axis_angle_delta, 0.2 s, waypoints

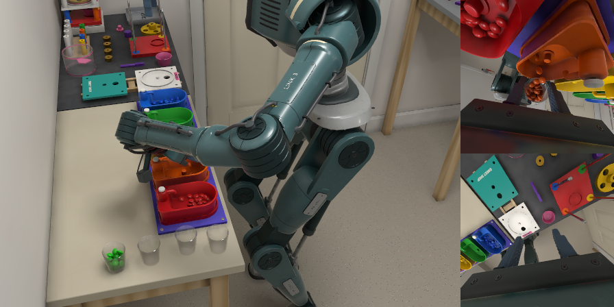R 354 -378 209, 0 0 -100, -30 -95 0, 60. L 328 154 69, -62 -36 -70, 50 -87 0, 44. Base. Camera 456 1056 801, -18 -76 -63, -97 23 0

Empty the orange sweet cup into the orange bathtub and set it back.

right position: 0.0 0.0 0.0
left position: 0.1 0.0 0.0; rotation: -0.52 0.85 0.00 5.7; gripper: 4.1
base: 0.0 0.0 0.0
